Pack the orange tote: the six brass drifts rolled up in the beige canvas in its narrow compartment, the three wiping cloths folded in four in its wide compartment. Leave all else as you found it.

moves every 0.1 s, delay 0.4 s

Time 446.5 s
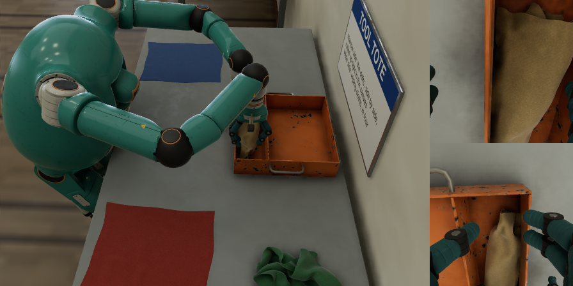C546 R525724475500600500400500504044t500469646i512530647m488530647e475676421 L521744521502600500600498496126t500575646i512426647m488426647e487687588

hold
hold
L500503500
L499505500
L499506500500500501500
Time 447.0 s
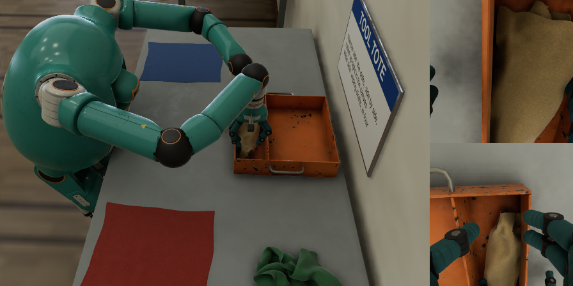C546 R525724475500600500400500504044t500469646i512530647m488530647e475676421 L521747521502600500600498496126t500575646i512426647m488426647e487689588

L499504500
L500504500
L499503500t500499500
L499502500
Lt500498500
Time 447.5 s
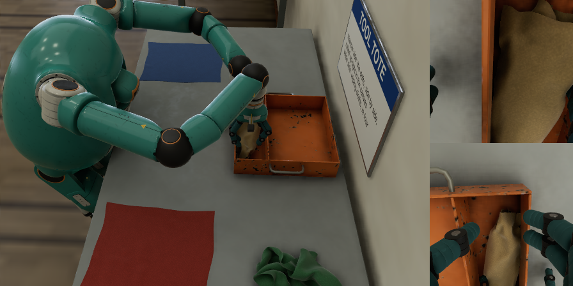C546 R525724475500600500400500504044t500469646i512530647m488530647e475676421 L521749521502600500600498496126t500576646i512426647m488426647e487690588

hold
hold
hold
Lt500498501
hold
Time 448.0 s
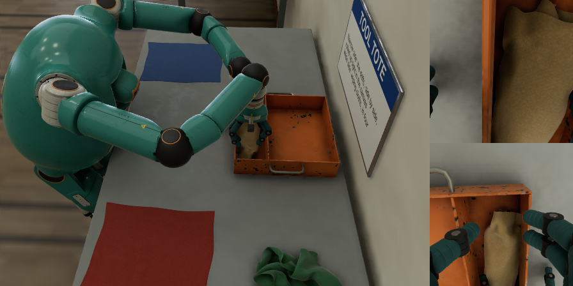C546 R525724475500600500400500504044t500469646i512530647m488530647e475676421 L520750521502600500600498496126t500576645i512426647m488426647e487690588

hold
hold
hold
hold
Lt500498501
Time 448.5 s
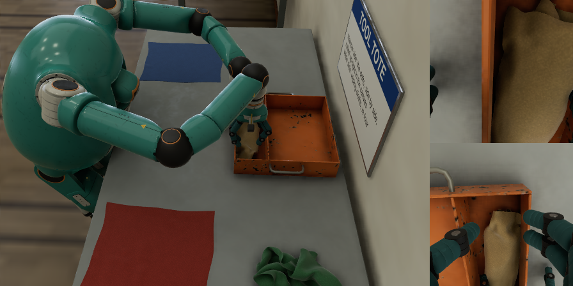C546 R525724475500600500400500504044t500469646i512530647m488530647e475676421 L520750521502600500600498496126t500575645i512426647m488426647e487690588

hold
hold
hold
hold
hold
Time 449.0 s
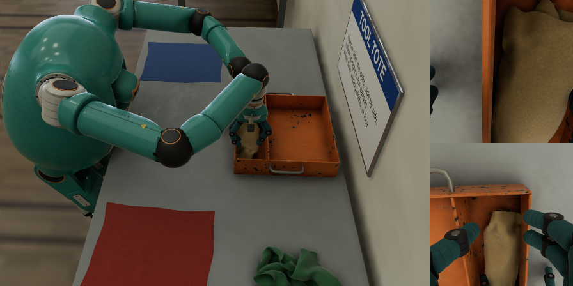C546 R525724475500600500400500504044t500469646i512530647m488530647e475676421 L520750521502600500600498496126t500575645i512426647m488426647e487690588

hold
hold
hold
hold
hold
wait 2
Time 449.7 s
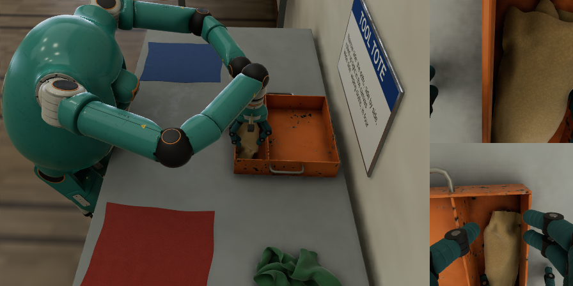C546 R525724475500600500400500504044t500469646i512530647m488530647e475676421 L520750521502600500600498496126t500575645i512426647m488426647e487690588

hold
hold
hold
hold
hold
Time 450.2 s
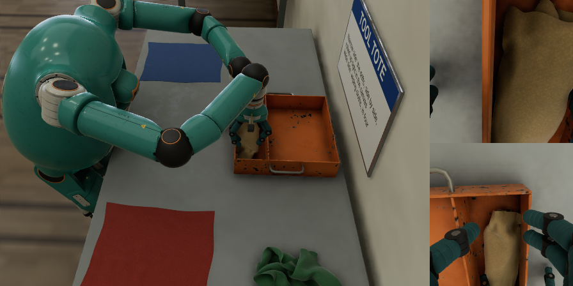C546 R525724475500600500400500504044t500469646i512530647m488530647e475676421 L520750521502600500600498496126t500575645i512426647m488426647e487690588

hold
hold
hold
hold
hold
hold
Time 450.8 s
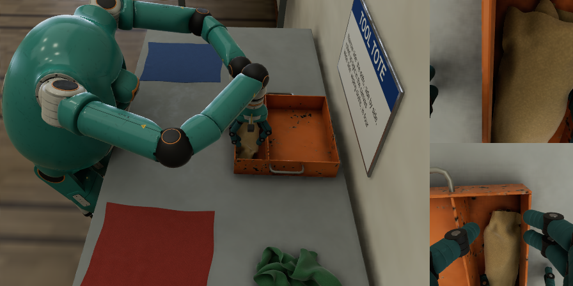C546 R525724475500600500400500504044t500469646i512530647m488530647e475676421 L520750521502600500600498496126t500575646i512426647m488426647e487690588

hold
hold
hold
hold
hold
hold
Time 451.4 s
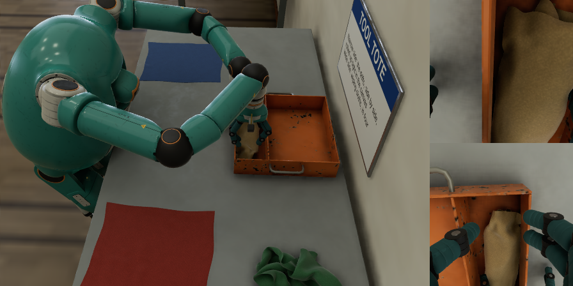C546 R525724475500600500400500504044t500469646i512530647m488530647e475676421 L520750521502600500600498496126t500575646i512426647m488426647e487690588

hold
hold
hold
hold
Lt500499501
hold
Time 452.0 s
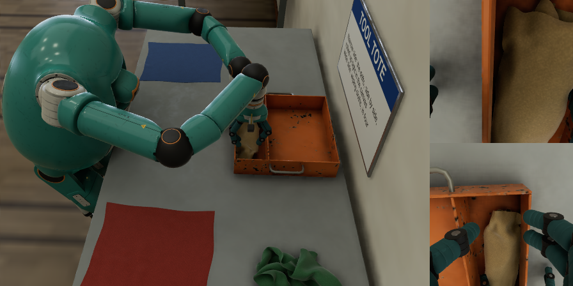C546 R525724475500600500400500504044t500469646i512530647m488530647e475676421 L520750521502600500600498496126t500575646i512426647m488426647e487690588

hold
Lt500499500
hold
hold
hold
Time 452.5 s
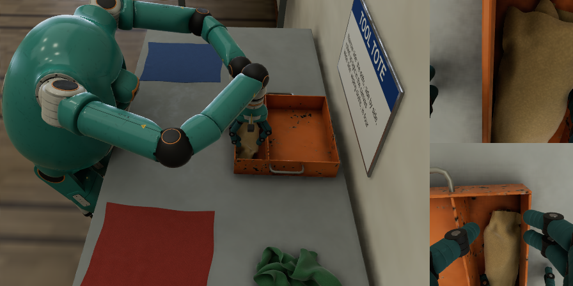C546 R525724475500600500400500504044t500469646i512530647m488530647e475676421 L520750521502600500600498496126t500575646i512426647m488426647e487690588

hold
R499500501t500493500i500507500m500507500 Lt500498500
R499501503501500499500t500484500i500516500m500515500
R498501505t500477500i500523500m500523500
R498501505501500500500t500476500i500526500m500526500 Lt500499501
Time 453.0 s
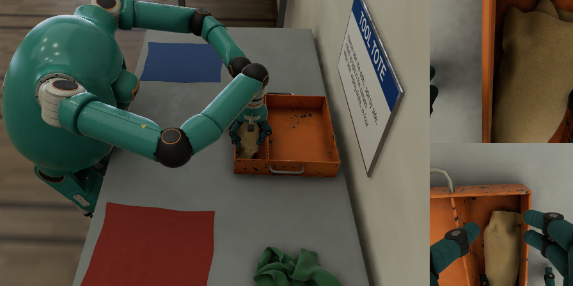C546 R525724475500600500400500504044t500469646i512530647m488530647e475676421 L520750521502600500600498496126t500575645i512426647m488426647e487690588

R498501506502500500500t500472499i500523500m500523500
R497502507502500500500t500478499i500518500m500517500
R497502508502500499500t500486499i500513499m500513499
R497501508502500499500t500495500i500508499m500509499
R497501507502500500500
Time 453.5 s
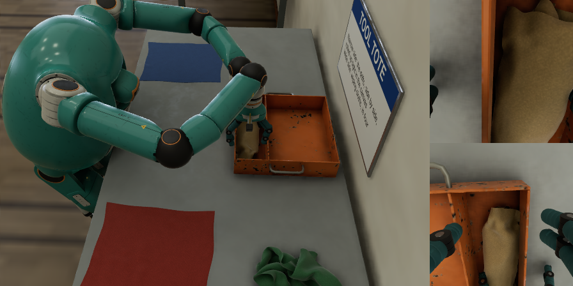C546 R525724476501600501400501504080t500451646i512548647m488548647e475676421 L520750521502600500600498496126t500575645i512426647m488426647e487690588

R497502507502500500500i500502500
R498502507502500500500
R498502507502500500500
R497502507502500500500
R497502507502500499500
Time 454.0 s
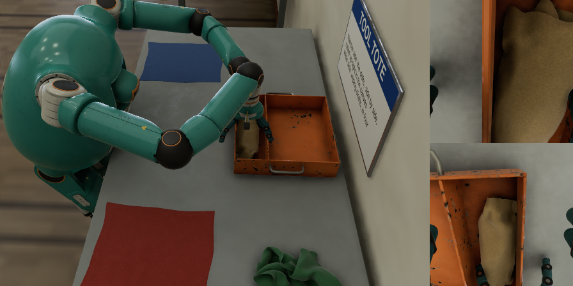C546 R523725481501600505400501504126t500425646i512573646m488574646e475677421 L520750521502600500600498496126t500575646i512426647m488426647e487690588

R498502507502500499500
R498503507502500500500
R498503507502500500500
R498503507502500500500
R498503507502500500500
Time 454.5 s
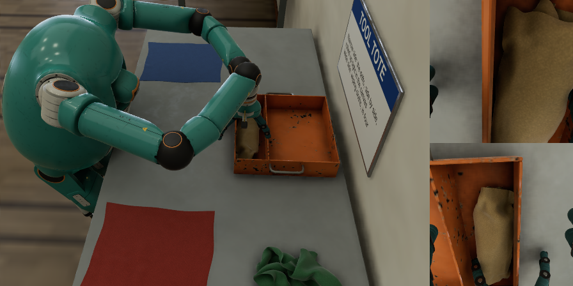C546 R522726485502600508400502504126t500425646i512574647m488575646e475679421 L520750521502600500600498496126t500575646i512426647m488426647e487690588

R498504507502500500500
R498504506 Lt500499500
R498504506502500500500
R498504507
R498504507502500500500e500499501
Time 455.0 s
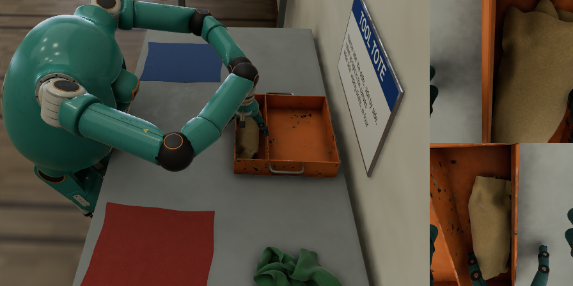C546 R521728488502599512400502504126t500425646i512574647m488575646e476681422 L520750521502600500600498496126t500575646i512426647m488426647e487690588

R499503506e500499501
R499502505501500499500
R498504504501500500500
R499503504501500500500
R499502504501500500500
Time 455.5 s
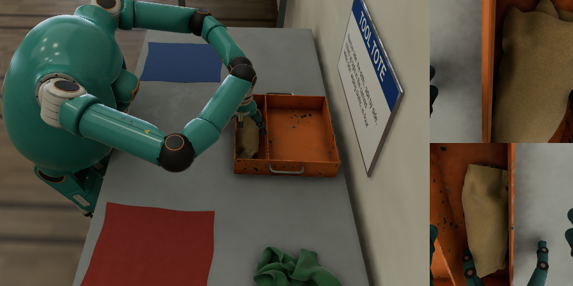C546 R519730492502599515400501504126t500425646i512574647m488575646e476682423 L520750521502600500600498496126t500575645i512426647m488426647e487690588

R499502503 Lt500499501
R500503501
R500505500
R500508500
R500511501
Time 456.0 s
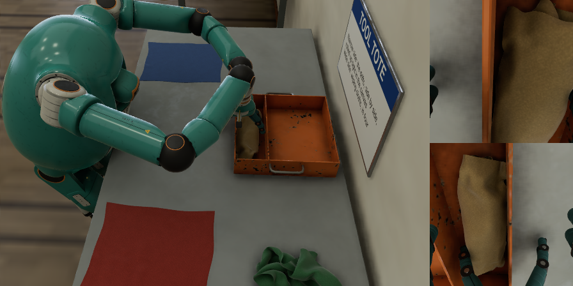C546 R519731494502599517400502504126t500425646i512574647m488575646e476683423 L520750521502600500600498496126t500575645i512426647m488426647e487690588

R500513501
R500513500
R500514500
R500514500
R500514500
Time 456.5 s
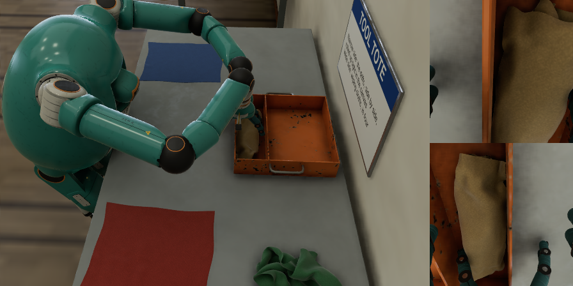C546 R519735495502599517400502504126t500425646i512574647m488575646e476685423 L520750521502600500600498496126t500575646i512426647m488426647e487690588

R500514500
R500513501
R500511501
R500510501
R500509500
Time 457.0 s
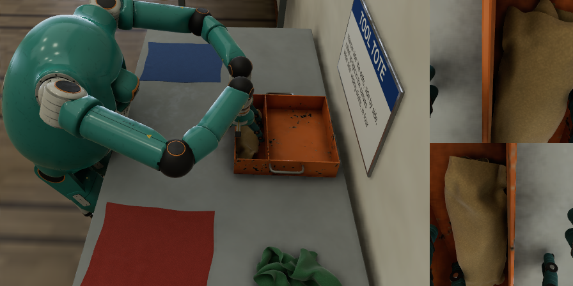C546 R519742495502599517400502504126t500425646i512574647m488575646e475689424 L520750521502600500600498496126t500575646i512426647m488426647e487690588

R500506500
R500504500
R500503500
hold
hold
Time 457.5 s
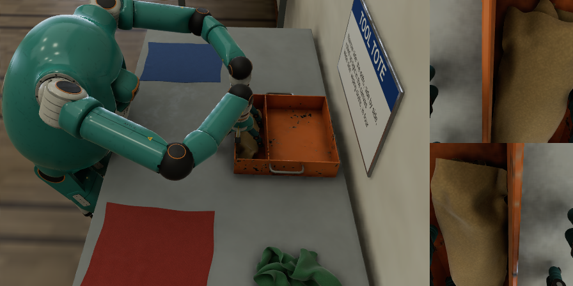C546 R519748495502599517400502504126t500425646i512574647m488575646e475692424 L520750521502600500600498496126t500575646i512426647m488426647e487690588

hold
hold
hold
hold
Lt500499500
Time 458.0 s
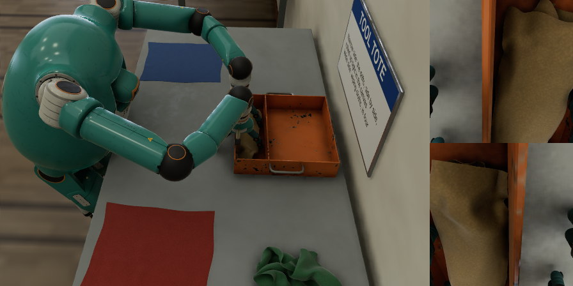C546 R519749495503599517400502504126t500425646i512574647m488575646e475693424 L520750521502600500600498496126t500575646i512426647m488426647e487690588

hold
hold
hold
hold
hold
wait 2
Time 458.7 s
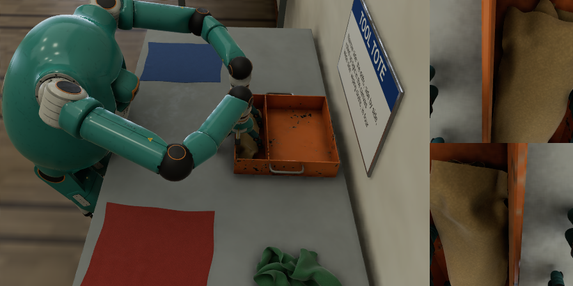C546 R519749495503599517400502504126t500425646i512574647m488575646e475693424 L520750521502600500600498496126t500575645i512426647m488426647e487690588

hold
hold
hold
hold
hold
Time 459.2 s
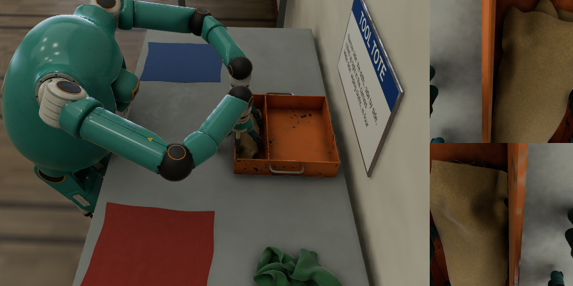C546 R519749495503599517400502504126t500425646i512574647m488575646e475693424 L520750521502600500600498496126t500575645i512426647m488426647e487690588

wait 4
R499500500 L499500500t500498501
R498500500 L497500500
R497500500 L496500501
R496500500 L495501501
R496500500 L495501500
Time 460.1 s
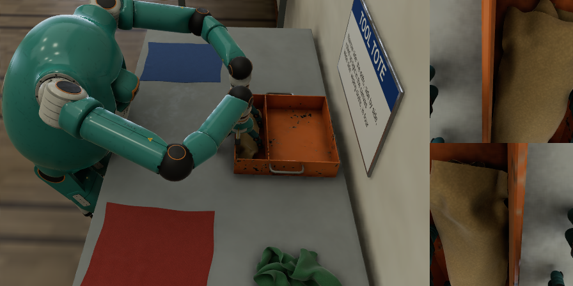C546 R519749495503599517400502504126t500425646i512574647m488575646e475693424 L520750521502600500600498496126t500575645i512426647m488426647e487690588

R496500500 L495500500
R496500500 L495500500
R496500500 L495500500
R497500501t500502500 L496500500
R498500501 L497500500
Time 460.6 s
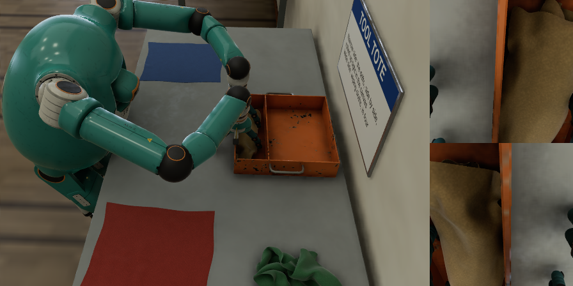C546 R517749495503599517400502504126t500424645i512574647m488575646e474693423 L519750521502600500600498496126t500575645i512426647m488426647e486690589

R498500500 L498500500
hold
Rt500502501
hold
Rt500503502
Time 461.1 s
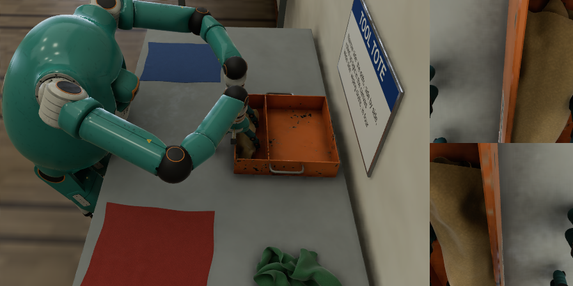C546 R516749496503599517400502504126t500424645i512574647m488575646e474693423 L516750521502600500600498497126t500576645i512426647m488426647e486691590

hold
hold
hold
Rt500503501
hold
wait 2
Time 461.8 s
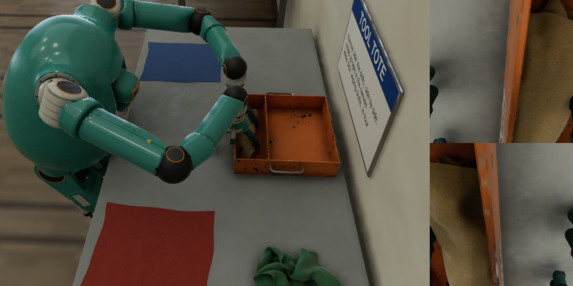C546 R516749495503599517400502504126t500425646i512574647m488575646e474693423 L516750521502600500600498496126t500576645i512426647m488426647e486691590

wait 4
Lt500497501
Rt500501501
L498500500
R498500500 L496500500
Rt500502500 L496500501
R498500500 L496500500
Lt500496502
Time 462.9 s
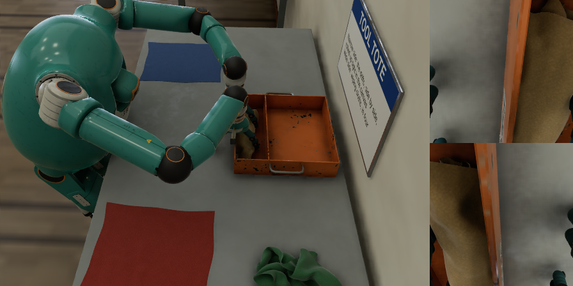C546 R516749495503599517400502504126t500425646i512574647m488575646e474693423 L516750521502600500600498496126t500575645i512426647m488426647e486691590

R499501500
hold
Lt500495502
L499501500
hold
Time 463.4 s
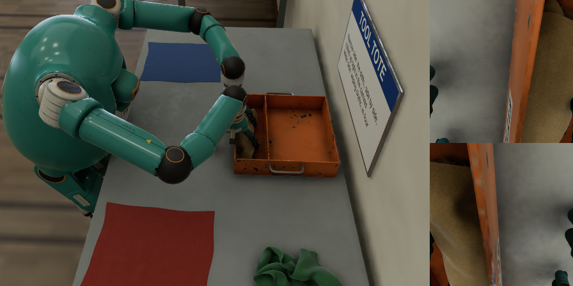C546 R515749495503599517400502504126t500425645i512574647m488575646e474693422 L515750521502600500600498497126t500576645i512426647m488426647e486691591

R501500500 L500500500
R504499500 L503499500
R506495500t500503502 L506497499t500495502
R506489500t500501501 L507491499
R504484500t500499500 L506484500t500499500
R502479500t500498499 L504478501t500502499
R501475500 L502474501t500503499
R501473500 L500473500t500503499
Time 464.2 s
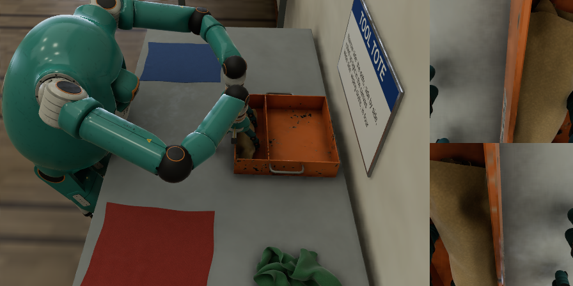C546 R517748495503599517400502504126t500427646i512574647m488575646e474692423 L516749521502600500600498496126t500572647i512426647m488426647e486690590

R500475498 L499474501
R498478495499500500500e501484496 L498477505
R495482490497500501500 L497481511
R491487484495500501500 L494487518
R489490480494500501500 L492490523
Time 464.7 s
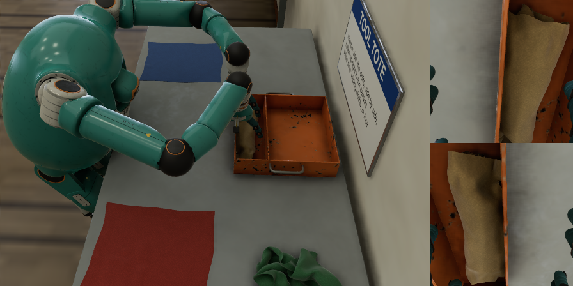C546 R518735495503598517400502504126t500425645i512574647m488575646e475687423 L518736521502600500600498496126t500574646i512426647m488426647e487684590

R489492478494500501500 L492492524500500501500
R490493479495500501500 L492493523
R491494482495500501500 L493493520
R492495485495500501500 L494494518500500501500
R493495487496500501500 L495495515
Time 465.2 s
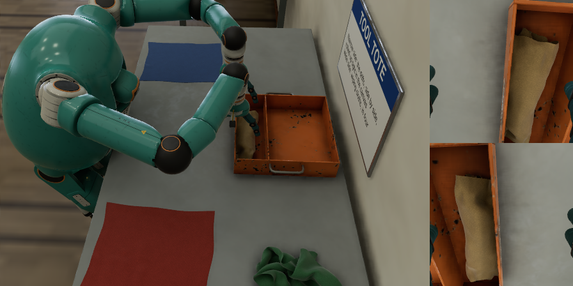C546 R513728488502599510400501504126t500425645i512574647m488575646e474680419 L515728530502600500600498496126t500575646i512426647m488426647e486680597

R495496489497500501500 L496497512
R496497492 L497497508
R497498495498500500500 L498498506
R499499498499500500500
hold
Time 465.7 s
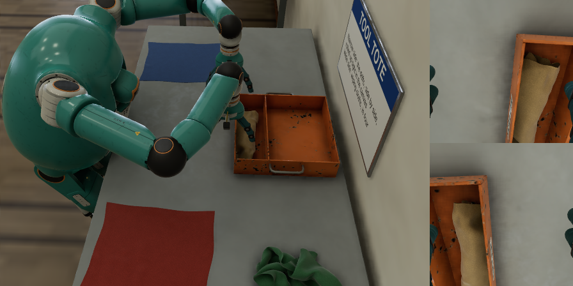C546 R509725479500600502400500504126t500425645i512574647m488575646e472677414 L511724540501600500600499497126t500575646i512426647m488426647e483678607

hold
R496501500t500503500i500497500m500497500 L497500500t500498500i500503500m500503500
R492501501t500511500i500489500m500488500 L492501500t500489500i500511500m500511500
R487502503t500512500i500488500m500487500 L487501501t500489500i500512500m500512500
R483502504t500510500i500489500m500488500 L483502502t500490499i500511499m500511499
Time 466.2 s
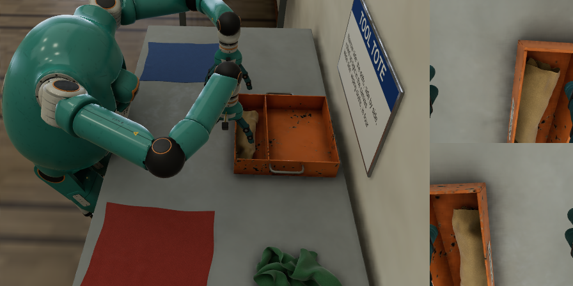C546 R508724477500600500400500504126t500425645i512574647m488575646e471676413 L511724542500600500600500497126t500575646i512426647m488426647e482678610

R478503505t500508500i500489500m500488500 L478503502t500493499i500511499m500511499
R475503506t500506500i500489500m500488500 L474504502t500494500i500512500m500511500
R474503506t500506500i500489500m500488500 L473503502t500494500i500513500m500513500
R474503506t500506500i500489500m500488500 L473503503t500494500i500513500m500513500
R474503506t500507500i500489500m500488500 L474503503t500492500i500512500m500512500
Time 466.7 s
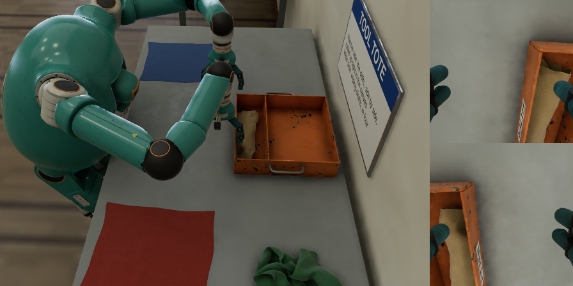C546 R502725478500600500400500504104t500438646i512560647m488559647e470676412 L505724542501600500600499496105t500562646i512441647m488440647e481678611

R475503505t500508500i500489500m500488500 L475503502t500492500i500512500m500512500
R478503505t500509500i500488500m500488500 L477503501t500491500i500512500m500512500
R480502504t500509500i500488500m500488500e500498500 L480503501t500491500i500512500m500512500
R483502504t500509500i500488500m500488500 L484502502t500490500i500512500m500512500
R487501503t500509500i500489500m500495500 L487501502t500490500i500505500m500505500
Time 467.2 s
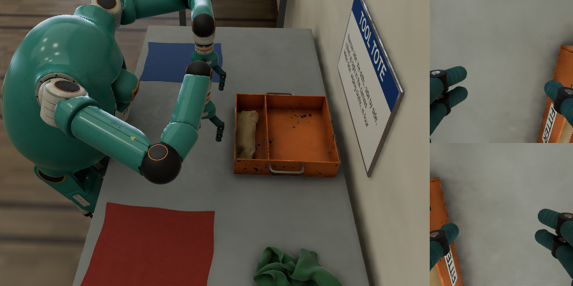C546 R488726482500600500400500504077t500448646i512543647m488541647e469678410 L490726543501600500600499496076t500552646i512459646m488459646e478679616

R490502502t500511500i500494500m500495500 L490501501t500488500i500505500m500505500
R493501501t500512500i500495500m500497500 L493501500t500488500i500503500m500504500
R496501501t500512500m500497500 L496501500t500488500
Rt500508498i500493498m500492498 Lt500493498i500507499m500507499
R500500500t500504500i500499500m500499500 Lt500497500i500501500m500501500
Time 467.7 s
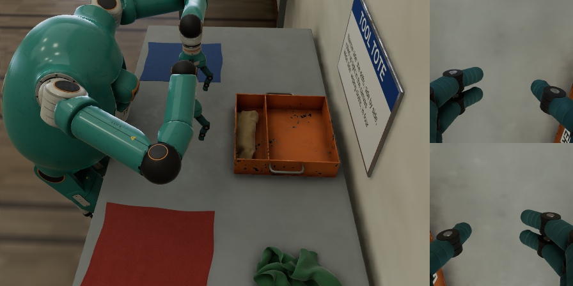C546 R479727484500600500400500504047t500462646i512526647m488526647e469678410 L481727544501600500600499497047t500538646i512474646m488473646e477680618

Rt500502500i500501500 Lt500492498i500505499m500505499
Lt500499501i500498501m500498501
B500501500
B499504500
Lm500498500 B498508500
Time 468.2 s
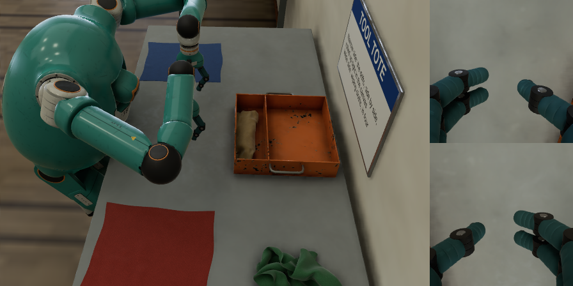C546 R477728484500600500400500504028t500475645i512520646m488520646e469678410 L480728544500600500600500496029t500525645i512479646m488479646e477680618

Li500499500 B498511500
B498514500
B498516500
B497519500
B497522500
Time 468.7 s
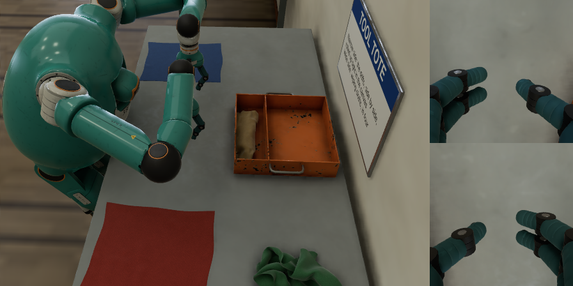C546 R477728486500600500400500504030t500476646i512523647m488523647e468678412 L479728546500600500600500496029t500524646i512478647m488477647e477680619

B496525500
B496527500
B495529500
B495531500
B495533500
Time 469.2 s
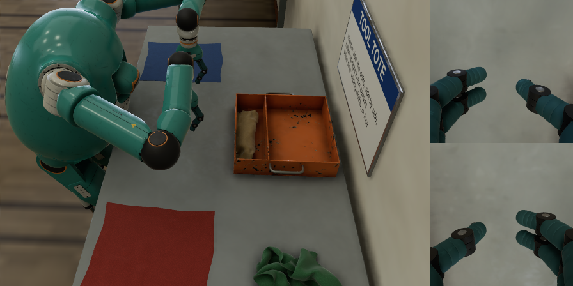C546 R476728496500600500400500504030t500476646i512523647m488523647e467678421 L478727556500600500600500496030t500524646i512477647m488477647e476680629

B495535500
B495536500
B494537500
B494538500
B494539500
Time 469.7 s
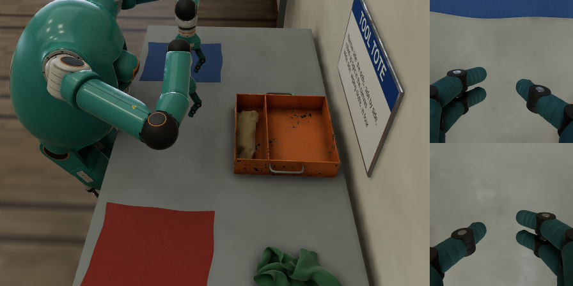C546 R474728513500600500400500504030t500476646i512523647m488523647e466678437 L476728573500600500600500496030t500524646i512477647m488477647e474680645

B494540500
B494540500
B494540500
B494540500
B494540500
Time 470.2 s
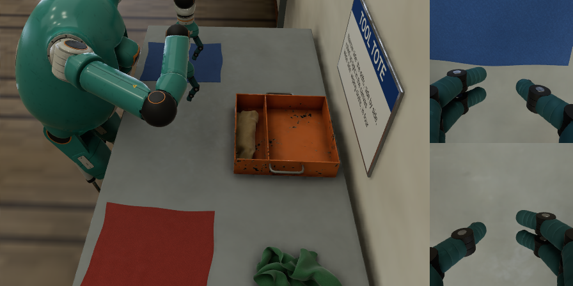C546 R471728533500600500400500504030t500476646i512523647m488523647e463678457 L474728593500600500600500496030t500524646i512477647m488477647e472680665

B494539500
B494538500
B494536500
B494535500
B495534500
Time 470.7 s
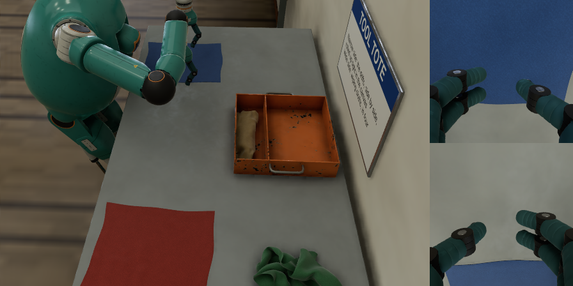C546 R469728555500600500400500504030t500476646i512523647m488523647e461678479 L472728615500600500600500496030t500524646i512477647m488477647e469680687

B495532500
B496530501
B496527501
B496525500
B496523499
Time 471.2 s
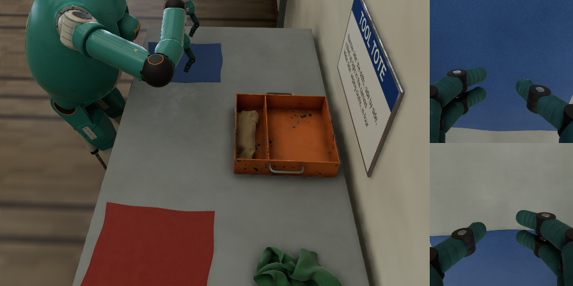C546 R467728574500600500400500504030t500476646i512523647m488523647e459678499 L469728634500600500600500496030t500524646i512477647m488477647e467680706

B497520500
B498517500
B498514500
B498512500
B498509500
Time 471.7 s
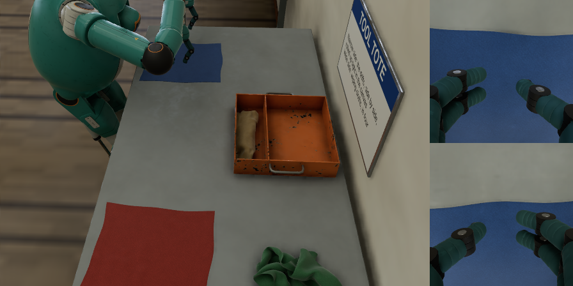C546 R465728587500600500400500504030t500476646i512523647m488523647e457678513 L468728647500600500600500497030t500524646i512477647m488477647e466680721

B499506500
hold
hold
hold
hold
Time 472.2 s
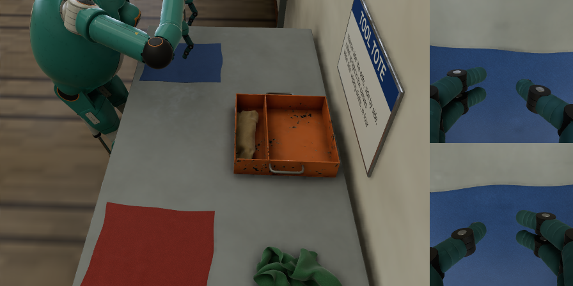C546 R465728594500600500400500504030t500476646i512523647m488523647e456678521 L467728655500600500600500497030t500524646i512477647m488477647e465680728

hold
hold
hold
R500503499 L500503500
R500507499 L500507499
